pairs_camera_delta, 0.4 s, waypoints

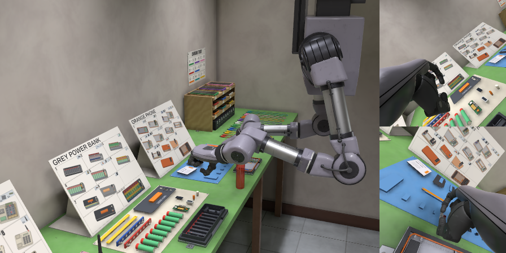R 190 163 1910, 2 95 30, -87 -13 48, 3, tips 16 33 108, 22 59 109, 5 45 65, -12 42 58, -28 39 52. L 26 149 1391, -37 74 56, 69 62 -37, 10, tips 16 -29 108, 22 -64 110, 5 -43 74, -11 -40 66, -27 -37 59. Base. Camera 758, -2 -95 -30

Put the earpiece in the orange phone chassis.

R: position x=+80 y=-18 z=+44 rotation rx=+0.0 ry=+0.5 rz=+0.1 grip=-3 thumb thumb_x=+1 thumb_y=+4 thumb_z=-1 index index_x=+0 index_y=-3 index_z=-2 middle middle_x=+0 middle_y=+0 middle_z=+0 ring ring_x=+0 ring_y=-1 ring_z=+0 little little_x=+0 little_y=-1 little_z=+1 | L: position x=+1 y=+0 z=+1 rotation rx=+0.0 ry=+0.1 rz=-0.3 grip=+1 thumb thumb_x=+0 thumb_y=+2 thumb_z=+0 index index_x=+0 index_y=+0 index_z=+0 middle middle_x=+0 middle_y=+0 middle_z=+0 ring ring_x=+0 ring_y=+0 ring_z=+0 little little_x=+0 little_y=-1 little_z=+0 | base forward=+0 left=+0 turn_left=+0.1
